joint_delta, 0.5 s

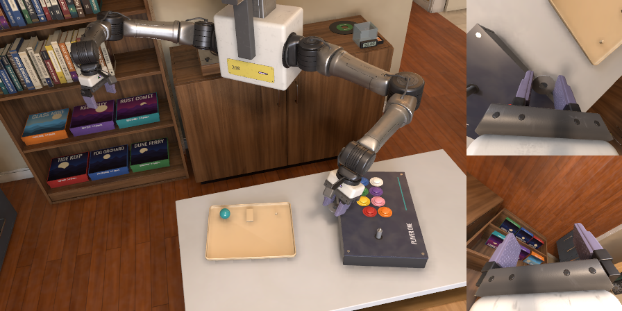R joints 115 56 -102 93 105 -97 122, 534 -360 1090, 1 2 -100, 100 7 2, 94. L joints 87 76 -91 90 -82 67 -13, 532 509 923, 28 -20 -94, -42 -90 7, 38. Torso joints 336. Base. Camera 1331 727 1860, -62 -43 -66, -50 86 -10

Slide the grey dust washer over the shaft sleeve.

R500500500499500500500500 L524459511322456605583490 B500500500
